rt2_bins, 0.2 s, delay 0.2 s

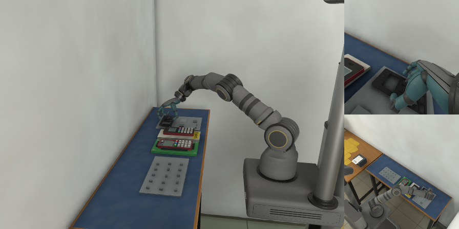R 538 -270 24, 1 44 -90, 100 1 2, 37, tips 13 5 96, 12 74 96, 5 36 63. Base. Camera 277 1026 538, 17 -92 -35, -98 -18 0

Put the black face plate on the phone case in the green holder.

0 127 128 124 130 129 130 136 128 128 128 128 128 128 128 128 128 128 128 128
